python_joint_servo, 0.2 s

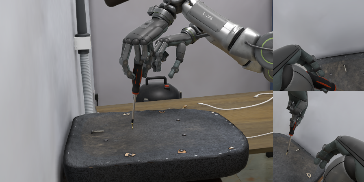R joints 48 12 81 48 -67 -18, 829 -82 374, 27 41 -87, 70 54 47, 44, tips 18 24 148, 28 86 149, 8 86 149, -12 48 79, -26 47 71. L joints 70 4 57 -23 -99 51, 883 177 418, 8 4 -100, -72 -69 -8, 27, tips 17 -32 148, 28 -75 149, 8 -79 149, -12 -51 67, -26 -50 61. Torso joints 480. Camera 677 1450 672, 16 -96 -23, -99 -15 -4
right.servo_j([0.834, 0.209, 1.410, 0.837, -1.176, -0.315])
right.gripper.move(0.044)
right.move_thumb(0.018, 0.024, 0.148)
right.move_index(0.028, 0.086, 0.149)
right.move_middle(0.008, 0.086, 0.149)
right.move_ring(-0.012, 0.048, 0.079)
right.move_little(-0.026, 0.047, 0.071)
left.servo_j([1.225, 0.065, 0.994, -0.393, -1.722, 0.897])
left.gripper.move(0.027)
left.move_thumb(0.017, -0.032, 0.148)
left.move_index(0.028, -0.075, 0.149)
left.move_middle(0.008, -0.079, 0.149)
left.move_ring(-0.012, -0.051, 0.067)
left.move_little(-0.026, -0.050, 0.061)
torso.move(0.480)

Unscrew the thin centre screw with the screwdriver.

right.servo_j([0.833, 0.209, 1.411, 0.837, -1.177, -0.315])
right.move_middle(0.008, 0.087, 0.148)
right.move_ring(-0.012, 0.048, 0.078)
right.move_little(-0.025, 0.047, 0.071)
left.servo_j([1.167, 0.155, 1.107, -0.073, -1.569, 0.452])
left.gripper.move(0.037)
left.move_thumb(0.017, -0.029, 0.148)
left.move_index(0.028, -0.083, 0.149)
left.move_middle(0.008, -0.083, 0.149)
left.move_ring(-0.012, -0.049, 0.074)
left.move_little(-0.025, -0.048, 0.067)
